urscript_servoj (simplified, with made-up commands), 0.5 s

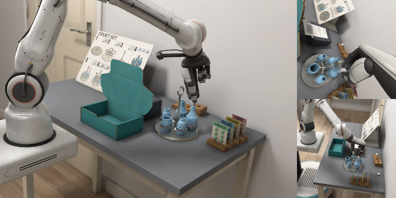R joints 41 14 100 28 61 -126, 583 -293 956, 17 -20 -96, 78 62 1, 16, tips 22 47 176, 34 83 178, 9 86 178, -15 61 80, -31 60 72. Torso joints 426. Base. Camera -476 -986 1388, 71 62 -35, 68 -73 8
servoj([0.7211, 0.2486, 1.7540, 0.4950, 1.0730, -2.1978])
rq_move(225)
set_thumb([0.022, 0.047, 0.176])
set_index([0.034, 0.083, 0.178])
set_middle([0.009, 0.086, 0.178])
set_ring([-0.015, 0.061, 0.080])
set_little([-0.031, 0.060, 0.072])
set_torso([0.426])
set_base([0.000, 0.000, 0.0000])

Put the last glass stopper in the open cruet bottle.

servoj([0.6039, 0.2032, 1.7335, 0.4329, 0.8941, -1.7217])
rq_move(187)
set_thumb([0.022, 0.038, 0.176])
set_index([0.034, 0.095, 0.178])
set_middle([0.009, 0.095, 0.178])
set_ring([-0.014, 0.058, 0.089])
set_little([-0.031, 0.056, 0.082])
set_base([0.000, 0.000, -0.0001])
